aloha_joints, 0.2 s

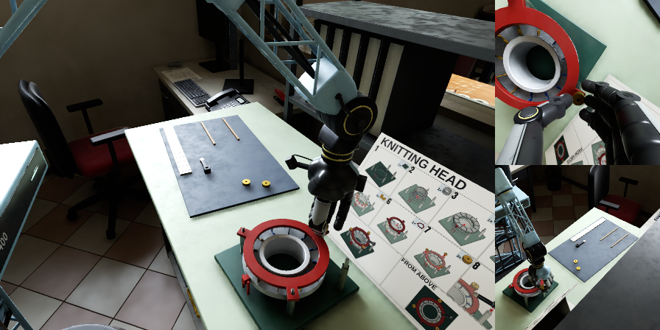R joints 13 44 9 92 -9 44 -42, 786 -79 122, 0 0 -100, 73 68 0, 19, tips 0 -20 176, 30 15 177, 0 22 178, -30 15 177. Torso joints 580. Base. Camera 476 -516 632, 23 79 -57, 96 -28 0
[0.220, 0.773, 0.161, 1.606, -0.162, 0.772, -0.734, 0.13, 0.000, -0.020, 0.176, 0.030, 0.015, 0.177, 0.000, 0.022, 0.178, -0.030, 0.015, 0.177, 0.580, 0.000, 0.000, 0.000]

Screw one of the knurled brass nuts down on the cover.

[0.135, 0.765, 0.041, 1.609, -0.045, 0.764, -0.348, 0.03, 0.000, -0.018, 0.176, 0.030, 0.017, 0.178, 0.000, 0.018, 0.177, -0.030, 0.017, 0.178, 0.580, 0.000, 0.000, 0.000]
